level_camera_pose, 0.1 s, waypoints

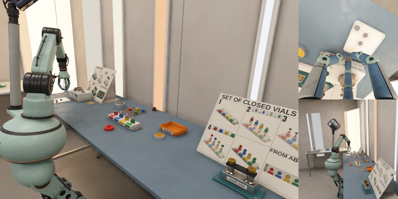R -694 380 1590, 0 100 0, -58 0 81, 13, tips 0 -14 146, 13 7 146, -13 7 146. Base. Camera 491, 0 28 96, 100 -2 0
R327595647500600500442500581013t500500500i500500500m500500500 B500500500

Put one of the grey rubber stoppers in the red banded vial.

R347595632500600499442501582001t500508495i488494493m511494493 B500501500
